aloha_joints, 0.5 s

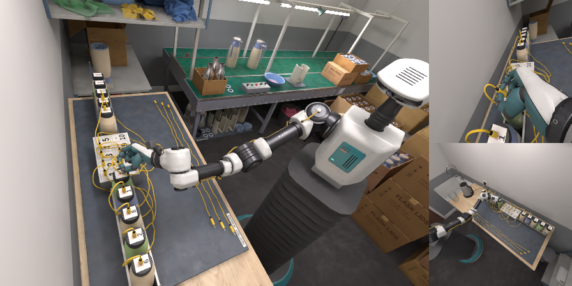R joints 56 17 46 -41 -63 125, 689 -541 246, 77 -28 -58, -35 -94 0, 0, tips 17 37 106, 18 58 108, 7 45 63, -10 43 56, -22 42 51. Torso joints 427. Base. Camera 894 -71 870, -62 -39 -68, -67 71 21
[0.974, 0.294, 0.802, -0.717, -1.107, 2.182, 0.00, 0.017, 0.037, 0.106, 0.018, 0.058, 0.108, 0.007, 0.045, 0.063, -0.010, 0.043, 0.056, -0.022, 0.042, 0.051, 0.427, 0.000, 0.000, 0.000]

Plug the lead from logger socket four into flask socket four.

[0.964, 0.298, 0.823, -0.709, -1.115, 2.173, 0.00, 0.018, 0.042, 0.104, 0.019, 0.053, 0.105, 0.007, 0.045, 0.063, -0.011, 0.043, 0.055, -0.021, 0.041, 0.052, 0.427, 0.000, 0.000, 0.000]
